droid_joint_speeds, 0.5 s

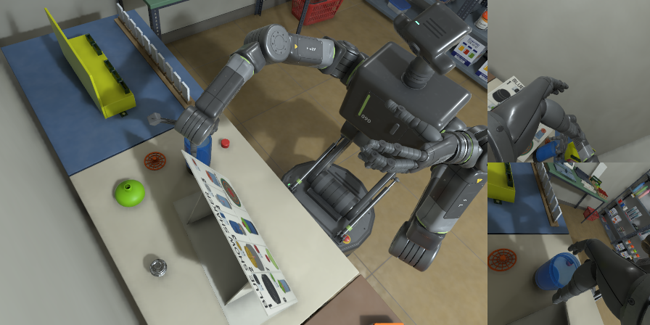R joints 127 17 -141 49 122 -114 154, 575 -318 934, 0 0 -100, -77 -64 0, 96, tips 15 -11 123, 24 104 125, 6 105 126, -10 40 63, -22 40 56. L joints 85 12 -8 124 44 -91 113, 467 66 1297, 28 -96 9, -96 -28 -2, 96, tips 15 12 123, 21 -106 124, 4 -106 125, -13 -107 122, -28 -104 102. Torso joints 172. Base. Camera 934 136 1723, -43 -33 -84, -73 67 11

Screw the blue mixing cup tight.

[0.36, 0.52, 0.33, 1.17, -1.01, 0.60, -1.14, 0.00, 0.000, 0.003, 0.000, 0.000, 0.000, 0.000, 0.000, 0.000, 0.000, 0.000, 0.001, 0.005, 0.000, 0.000, 0.003, 0.00, 0.00, 0.00, 0.00, 0.00, 0.00, 0.00, 0.00, 0.000, 0.000, 0.000, 0.000, 0.000, 0.000, 0.000, 0.000, 0.000, 0.000, 0.000, 0.000, 0.000, 0.000, 0.000, 0.000, 0.000, 0.000, 0.000]
